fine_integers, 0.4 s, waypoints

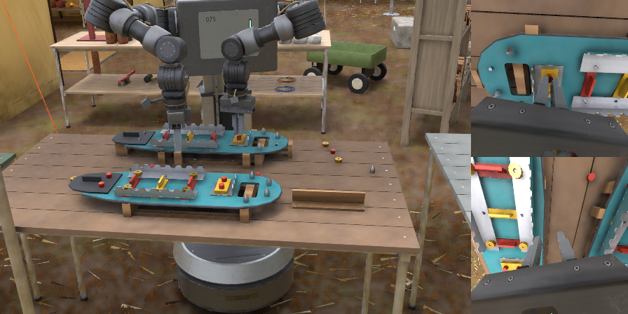R 539 -210 132, 0 0 -100, -100 -3 0, 32. L 372 -5 96, -1 0 -100, -44 -90 0, 7. Base. Camera 2002 -195 734, -91 10 -41, 12 99 -3
53940,-20970,13179,-22495,21887,-46,3173,37194,-458,9554,-30587,7080,101,679,0,0,0

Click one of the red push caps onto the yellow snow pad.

53939,-20971,13184,-22504,21882,-29,3173,37203,-465,9128,-30590,7079,111,0,-4,0,5
